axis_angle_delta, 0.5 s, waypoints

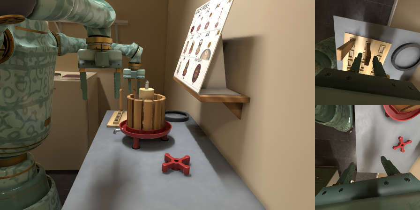R 394 -227 230, 4 -12 -99, 95 30 0, 76. L 484 335 132, 0 0 -100, 100 -6 0, 32. Base. Camera 485 -851 362, 10 96 -24, 99 -10 4

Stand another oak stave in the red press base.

right position: 0.0 0.0 0.0; rotation: -0.66 -0.73 -0.16 0.4
left position: 0.0 0.0 0.0; rotation: 0.04 -0.23 -0.97 0.5; gripper: 0.0
base: 0.0 0.1 0.0
